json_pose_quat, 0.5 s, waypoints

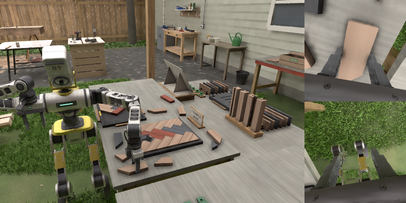R 381 -130 238, -1 0 -100, 0 -100 0, 59. L 589 300 28, 0 0 -100, 100 6 0, 48. Base. Camera 1391 103 749, -86 31 -41, 34 94 -1
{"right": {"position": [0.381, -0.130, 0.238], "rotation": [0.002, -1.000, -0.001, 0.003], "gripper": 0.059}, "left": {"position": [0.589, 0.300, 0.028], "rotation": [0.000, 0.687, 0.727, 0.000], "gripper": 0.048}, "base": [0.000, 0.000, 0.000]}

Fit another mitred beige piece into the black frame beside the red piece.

{"left": {"position": [0.572, 0.297, 0.067], "rotation": [-0.003, 0.705, 0.709, 0.000], "gripper": 0.038}}
